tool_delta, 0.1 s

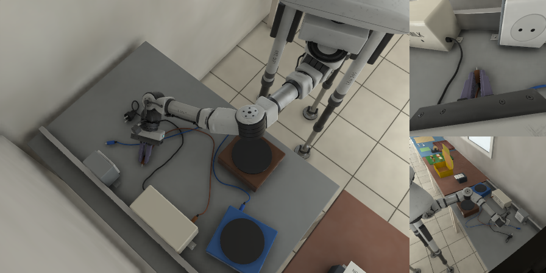R -234 1232 443, -22 64 -74, -96 1 29, 12. Base. Camera 1247, -1 92 40, 100 1 0

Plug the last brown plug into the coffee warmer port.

R511498485499500501488 B500500500
